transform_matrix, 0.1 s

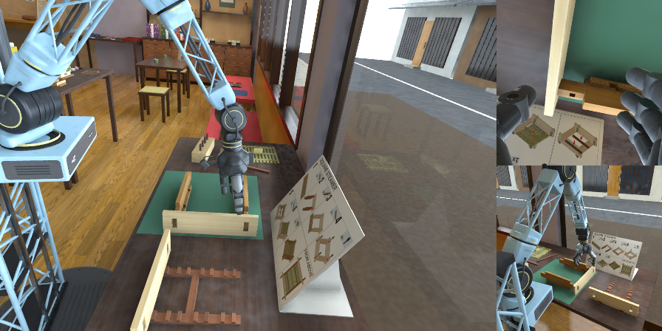R 661 -126 126, 12 -5 -99, 2 100 -4, 102, tips 0 -64 176, 30 62 178, 0 62 178, -30 62 178. Camera 479 -937 663, 23 86 -45, 97 -21 9
matrix: -0.993 0.024 0.115 0.661 0.019 0.999 -0.046 -0.126 -0.116 -0.044 -0.992 0.126; gripper: 0.102; thumb: 0.000 -0.064 0.176; index: 0.030 0.062 0.178; middle: 0.000 0.062 0.178; ring: -0.030 0.062 0.178

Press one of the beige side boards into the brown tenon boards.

matrix: -0.992 -0.048 0.116 0.659 -0.053 0.998 -0.041 -0.129 -0.114 -0.047 -0.992 0.118; gripper: 0.103
